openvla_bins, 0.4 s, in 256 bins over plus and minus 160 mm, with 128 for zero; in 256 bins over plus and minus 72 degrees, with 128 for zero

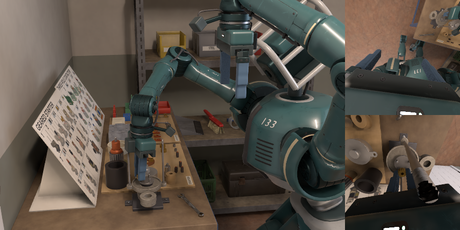R -96 174 1154, -6 96 28, 42 28 -86, 19. L 129 -64 848, 1 95 32, -14 -32 94, 110. Base. Camera 625, -1 -95 -32

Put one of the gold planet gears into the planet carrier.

128 132 129 128 128 128 28 128 128 128 128 128 128 255 128 128 128
